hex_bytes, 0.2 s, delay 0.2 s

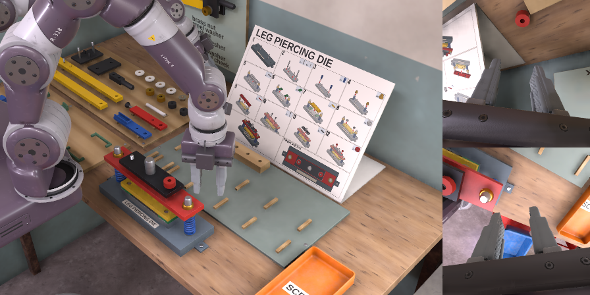R -27 763 865, 0 100 0, 99 0 -16, 36. L -24 815 1383, 49 87 5, -9 0 100, 42. Base. Camera 934, 0 61 79, 100 0 0

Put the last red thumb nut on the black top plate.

8008008008008008009CE8008008008008008008DD800800800
